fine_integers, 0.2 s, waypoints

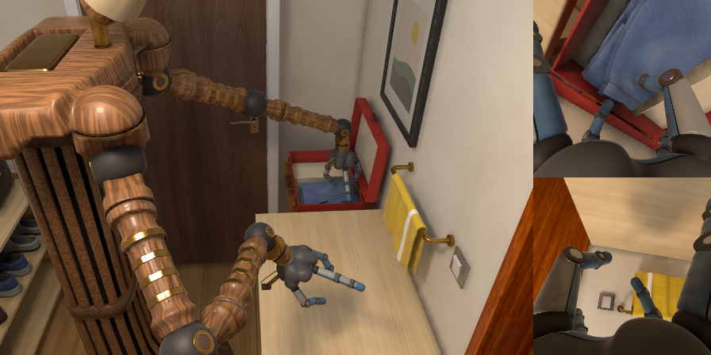R 594 -227 289, 67 -1 -74, 43 81 39, 57, tips 0 -38 179, 146 0 157, 0 38 179, -146 0 158. L 809 542 103, 9 0 -100, -100 1 -9, 57, tips 0 38 179, 146 0 158, 0 -39 179, -146 0 158. Base. Camera 381 -1128 1341, 4 81 -58, 100 -5 -1
59435,-22680,28881,7418,23068,2761,5682,0,-3816,17896,14607,1,15732,-14,3826,17881,-14584,0,15760,80865,54183,10305,-21555,21867,-977,5653,0,3761,17854,14589,1,15750,26,-3852,17917,-14595,0,15761,0,0,0

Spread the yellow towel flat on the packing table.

59421,-22612,28903,7423,23037,2814,5682,0,-3883,17891,14563,1,15788,-19,3846,17881,-14579,0,15766,81174,54157,10551,-21465,22060,-884,5661,0,3773,17853,14602,1,15806,-5,-3851,17933,-14565,0,15760,2,-11,-1
